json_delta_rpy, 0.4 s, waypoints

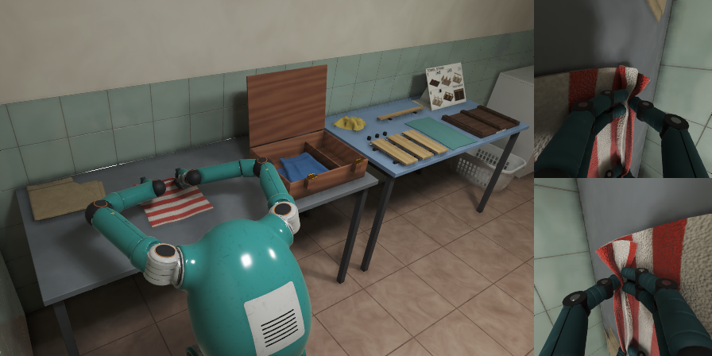R 748 -83 31, 84 -1 -55, -55 1 -84, 0, tips 0 -11 145, 12 6 146, -12 5 145. L 745 85 27, 83 0 -56, 56 0 83, 1, tips 0 16 146, 12 -1 144, -12 -2 144. Base. Camera -794 521 1153, 67 -49 -55, -55 -83 8

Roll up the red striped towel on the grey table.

{"right": {"position": {"x": -4.3, "y": -0.2, "z": 3.7}, "rotation": {"roll": -0.2, "pitch": 12.8, "yaw": 0.0}, "grip": 0.13, "thumb": {"thumb_x": 0.0, "thumb_y": -10.1, "thumb_z": -0.5}, "index": {"index_x": 0.0, "index_y": 14.8, "index_z": 0.6}, "middle": {"middle_x": 0.0, "middle_y": 14.8, "middle_z": 0.6}}, "left": {"position": {"x": -4.5, "y": 0.9, "z": 4.1}, "rotation": {"roll": 0.9, "pitch": 12.3, "yaw": 0.6}, "grip": 0.13, "thumb": {"thumb_x": 0.0, "thumb_y": 5.0, "thumb_z": -0.5}, "index": {"index_x": 0.0, "index_y": -19.0, "index_z": 2.2}, "middle": {"middle_x": 0.0, "middle_y": -18.0, "middle_z": 2.1}}, "base": {"forward": -0.7, "left": 0.2, "turn_left": 0.0}}
